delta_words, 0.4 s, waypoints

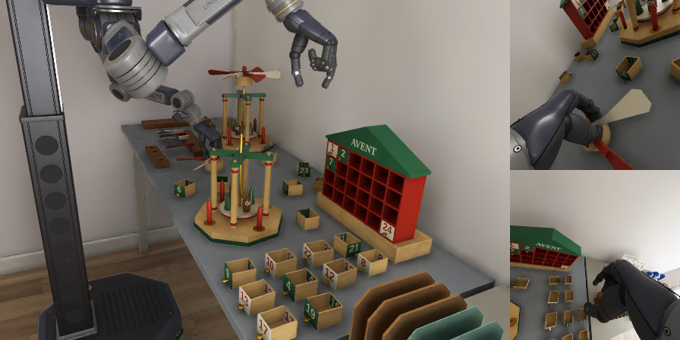R 123 125 824, 0 100 0, 100 0 -8, 22, tips 15 21 124, 15 73 126, 7 43 74, -10 40 66, -21 39 59. L -150 514 1412, 2 100 -2, -95 2 31, 6, tips 14 -36 124, 25 -56 125, 7 -57 125, -10 -43 56, -22 -41 51. Base. Camera 568, 1 37 93, 100 -4 0

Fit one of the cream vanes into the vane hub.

R right 0 open 1t500500500i501500499m500500500r500500500l500500500 L left 9 down 1 away 4 cw 18 close 6t504473488i497513495m499514493r500500500l500500500 B500500500
